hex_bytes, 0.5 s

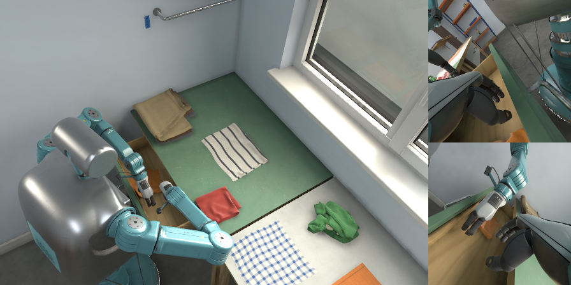R -171 1412 805, -1 99 12, -45 -11 88, 47, tips 15 16 124, 21 78 125, 4 78 125. L -274 1495 827, 0 100 0, -61 0 79, 31, tips 15 -24 125, 21 -70 125, 4 -70 126. Base. Camera 2218, 3 78 62, 100 -3 0

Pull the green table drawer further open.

76C6F35C886F8638085988007B380080084D80080084080089280F7FE80380082FAB4800800800800800800800800800800800800
